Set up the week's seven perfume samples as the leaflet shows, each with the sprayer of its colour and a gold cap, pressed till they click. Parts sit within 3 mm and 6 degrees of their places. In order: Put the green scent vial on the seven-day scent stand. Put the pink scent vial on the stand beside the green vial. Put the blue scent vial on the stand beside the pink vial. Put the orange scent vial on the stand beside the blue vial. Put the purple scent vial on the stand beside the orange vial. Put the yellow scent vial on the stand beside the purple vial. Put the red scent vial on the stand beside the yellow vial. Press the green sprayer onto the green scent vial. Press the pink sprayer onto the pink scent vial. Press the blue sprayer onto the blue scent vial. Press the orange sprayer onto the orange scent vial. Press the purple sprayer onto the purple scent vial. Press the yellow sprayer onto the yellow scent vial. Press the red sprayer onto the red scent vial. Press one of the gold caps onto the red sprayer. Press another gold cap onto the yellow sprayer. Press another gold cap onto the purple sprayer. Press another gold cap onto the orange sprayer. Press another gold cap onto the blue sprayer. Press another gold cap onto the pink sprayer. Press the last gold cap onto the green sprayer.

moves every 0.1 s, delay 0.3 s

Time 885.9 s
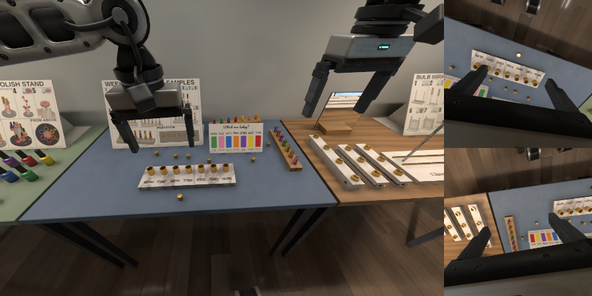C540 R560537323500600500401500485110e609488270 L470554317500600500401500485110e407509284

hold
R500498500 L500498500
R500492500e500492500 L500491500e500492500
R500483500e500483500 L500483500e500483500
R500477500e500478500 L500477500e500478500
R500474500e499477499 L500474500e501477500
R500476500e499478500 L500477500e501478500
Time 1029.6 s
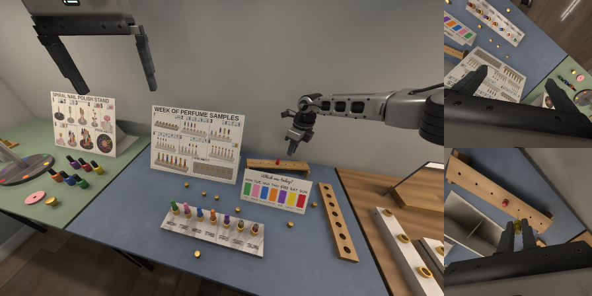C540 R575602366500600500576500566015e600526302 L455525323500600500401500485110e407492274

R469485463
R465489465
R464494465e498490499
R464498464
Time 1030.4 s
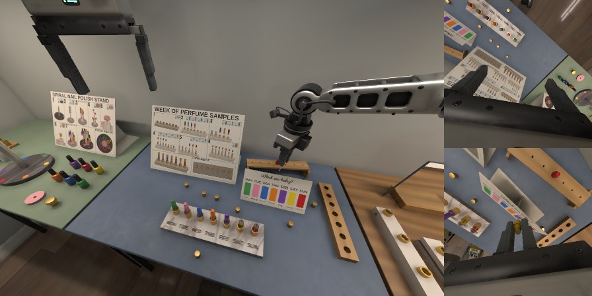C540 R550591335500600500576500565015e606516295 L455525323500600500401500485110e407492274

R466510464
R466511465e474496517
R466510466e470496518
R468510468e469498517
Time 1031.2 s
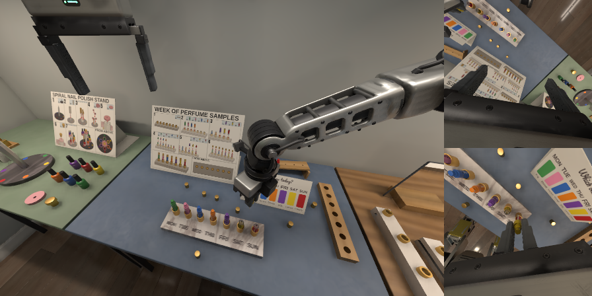C540 R520599306501600500576499565015e586514308 L455525323500600500401500485110e407492274

R499504499
hold
hold
R501505501
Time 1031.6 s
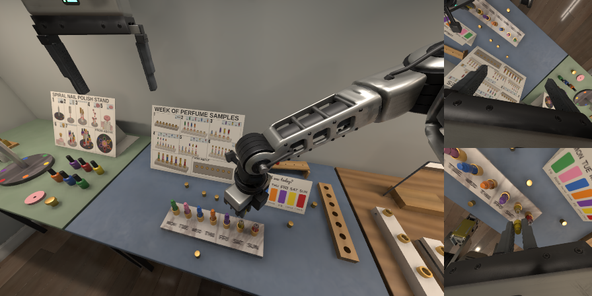C540 R517602303500600500576500565015e582516310 L455525323500600500401500485110e407492274

R501511501
R500516500
R500519500
R500521500
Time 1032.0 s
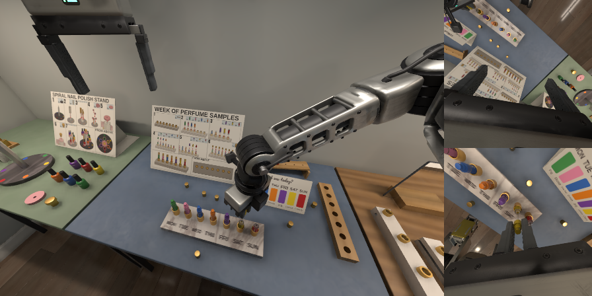C540 R518604303500600500576500565015e582517310 L455525323500600500401500485110e407492274

R500521500
R500517500
R500512500
R500507500
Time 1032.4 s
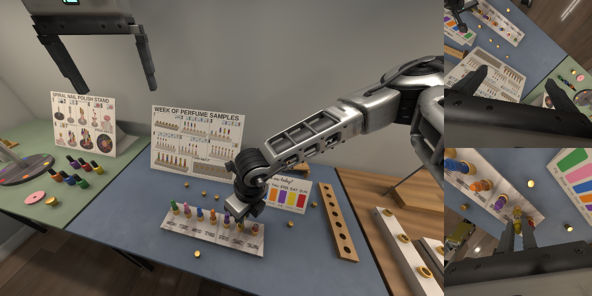C540 R518613303500600500576500565015e580523312 L455525323500600500401500485110e407492274

hold
hold
hold
R500503500
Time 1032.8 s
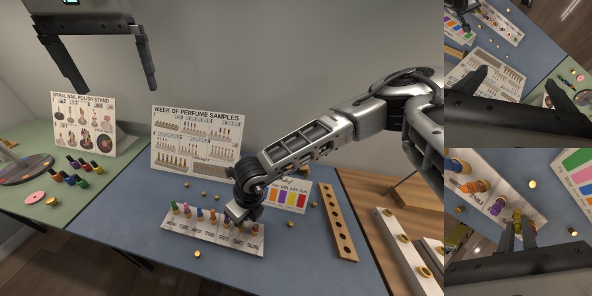C540 R517616303500600500576500565015e579525313 L455525323500600500401500485110e407492274

R500506500e497501501
R500507500
R501508500
hold
hold
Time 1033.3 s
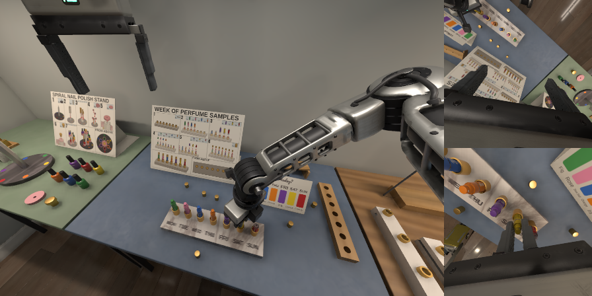C540 R517617303500600501576500565015e578525313 L455525323500600500401500485110e407492274

R501500500
R501494500
R501493501
hold
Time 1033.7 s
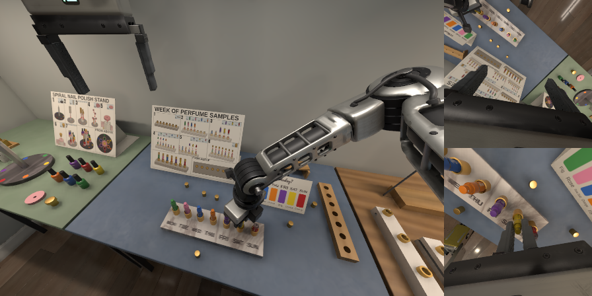C540 R517617303500600500576500565015e579525313 L455525323500600500401500485110e407492274

hold
hold
R500504500
R500508500
R501506500
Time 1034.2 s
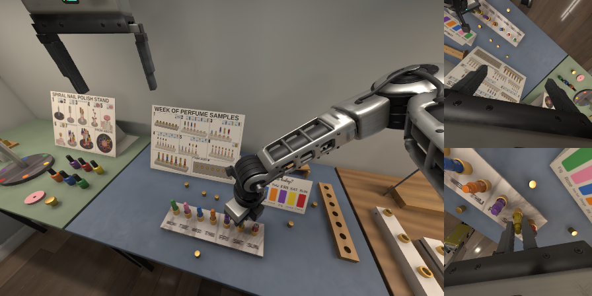C540 R518615303500600500576500565015e579524312 L455524323500600500401500485110e407492274

hold
hold
R501502500500500500517
hold
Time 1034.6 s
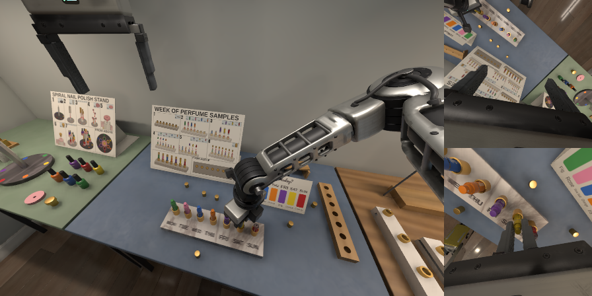C540 R517617303500600500576500565015e579525313 L455525323500600500401500485110e407492274

hold
hold
R499494500
R500484500
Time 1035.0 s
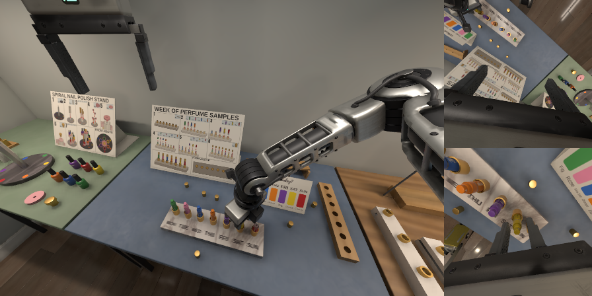C540 R518618303500600500576500565032e579526313 L455525323500600500401500485110e407492274

R503474504
R508469511e515478491
R515474522
R523484534
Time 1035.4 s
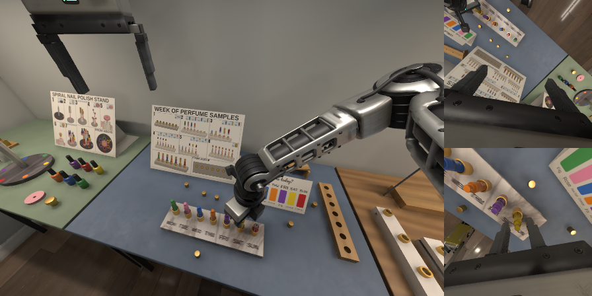C540 R518611304500600500576500565032e581522311 L455525323500600500401500485110e407492274

R529492542
R531494544
R530493543
R530493543500501499500
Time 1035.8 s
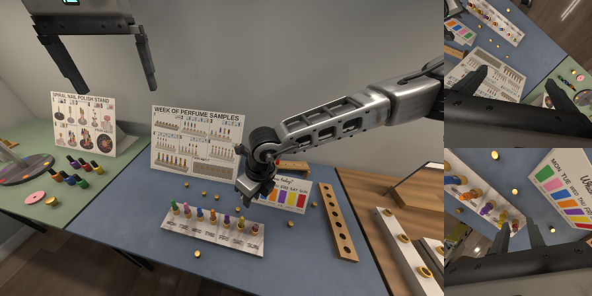C540 R528603317499600500576500565032e592518305 L455525323500600500401500485110e407492274

R530495544
R530498544e504502498
R530503543e500504501
R530508542
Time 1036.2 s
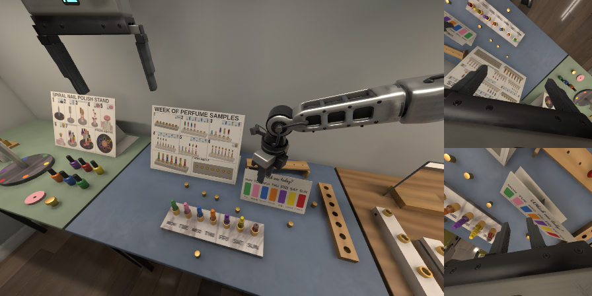C540 R541601336500600500576500565032e599519302 L455525323500600500401500485110e407492274

R529513541
R528517539
R526518535
R522517530501499500500
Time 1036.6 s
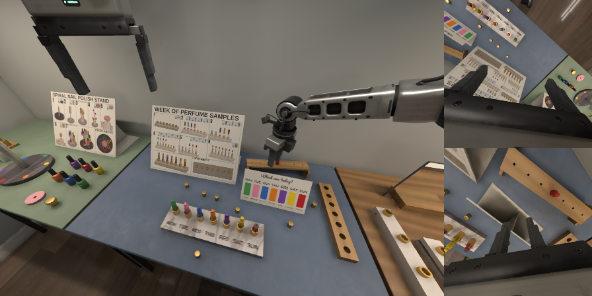C540 R555604355500600499576500565032e597523303 L455525323500600500401500485110e407492274

R516516522
R511515514501499500500
R506511508
hold
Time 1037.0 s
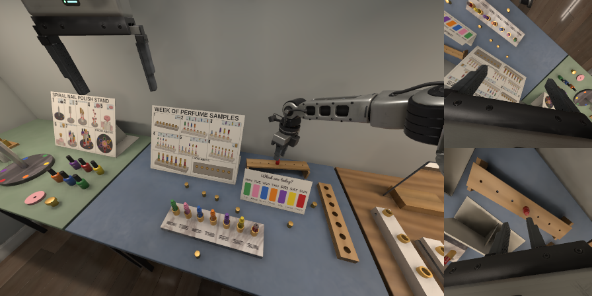C540 R565611368500600499576500565032e593530307 L455525323500600500401500485110e407492274

hold
hold
R500500501
hold
